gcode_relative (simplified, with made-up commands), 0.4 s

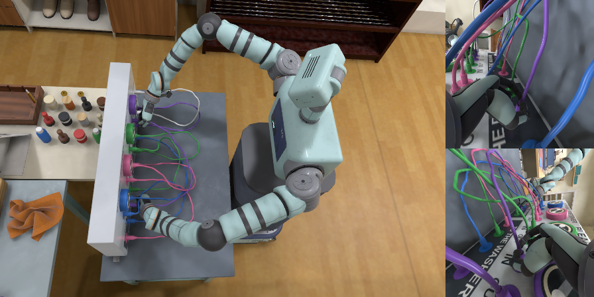R 581 -164 165, 58 0 -82, 0 100 0, 0, tips 17 31 89, 17 48 90, 6 37 55. L 581 160 49, 58 0 -81, 0 100 0, 0, tips 17 -29 90, 18 -46 91, 6 -37 55. Base. Camera 412 526 1382, -13 -42 -90, -99 4 12

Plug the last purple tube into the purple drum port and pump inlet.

T1 G91 G1 X2.4 Y-0.9 Z0.8
T1 M100 (middle) 0.0 0.6 -3.1
T2 G91 G1 X2.3 Y-0.4 Z0.7 A0.0 B0.0 C0.0 S0.6
T2 M100 (middle) 0.4 0.0 -1.6
M100 (base) 0.3 0.0 0.0
